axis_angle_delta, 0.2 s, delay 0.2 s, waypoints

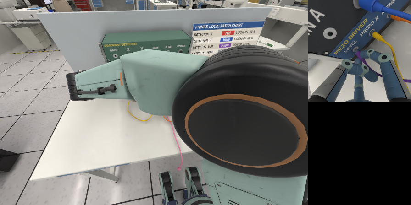R 542 304 923, 74 -25 -63, -67 -27 -69, 18, tips 0 28 101, 11 3 144, -11 3 144. Base. Head -9 49. Camera 95 198 1276, 65 -10 -75, -15 -99 0

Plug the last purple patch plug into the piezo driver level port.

position: 0.2 -0.1 0.0; rotation: -0.14 -0.95 0.27 0.1; gripper: 0.3; thumb: 0.0 0.0 0.1; index: -1.3 -0.4 -0.7; middle: 1.5 -0.4 -0.7
base: 0.0 0.1 0.0
head: -0.2 0.0
